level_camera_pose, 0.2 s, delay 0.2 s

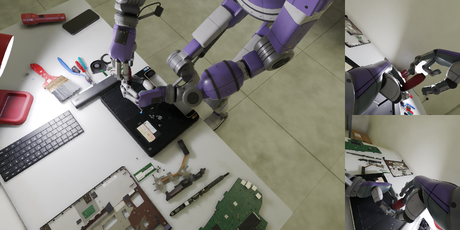R -93 628 475, -2 100 -3, -25 -3 -97, 39, tips 15 20 124, 24 75 125, 6 73 125, -10 40 65. L -101 681 470, -80 2 60, 60 5 80, 10, tips 16 -30 125, 21 -54 126, 4 -55 125, -10 -34 99. Base. Camera 788, 7 89 45, 100 -8 0
R477657369498600497475497403039t500500500i500500500m500500500r500500500 L475670367420502560560505580010t500500500i500500500m500500500r500500500 B500500500

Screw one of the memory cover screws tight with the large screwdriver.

R476656369499600496549497413040m500501500r500501501
